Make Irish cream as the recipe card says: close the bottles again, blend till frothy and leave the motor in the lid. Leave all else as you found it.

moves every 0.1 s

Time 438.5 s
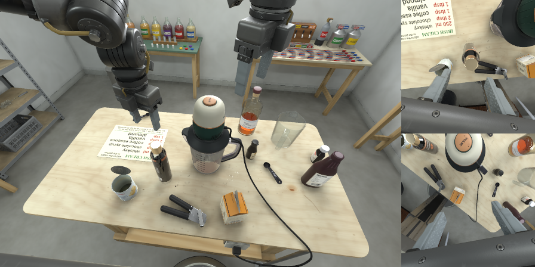C549 R530554329499600500566500575080e578478285 L463592336500600499589499455060e408504313 E505549

R500500500
hold
hold
hold
hold
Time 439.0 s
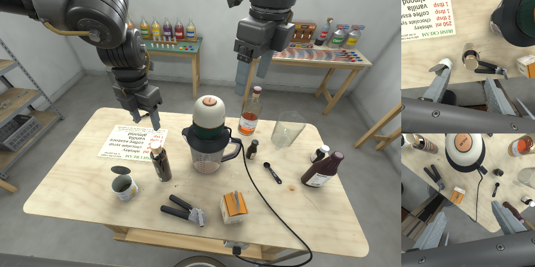C548 R530554330499600500566500575080e578478285 L463592336500600499589499455060e408504313 E505549

hold
hold
hold
hold
hold
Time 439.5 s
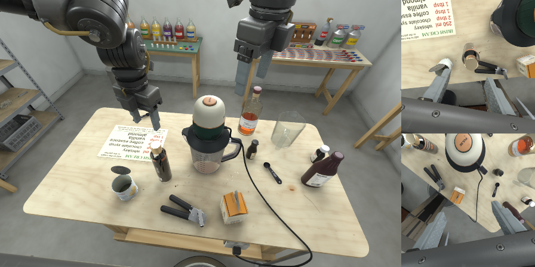C548 R530554330499600500566500575080e578478285 L463592336500600499589499455060e408504313 E505549

hold
hold
hold
hold
hold
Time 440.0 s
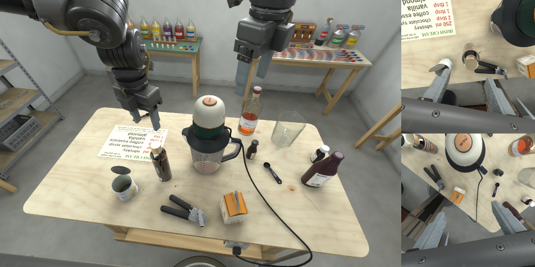C548 R530554330499600500566500575080e578478285 L463592336500600499589499455060e408504313 E505549

hold
hold
hold
hold
hold
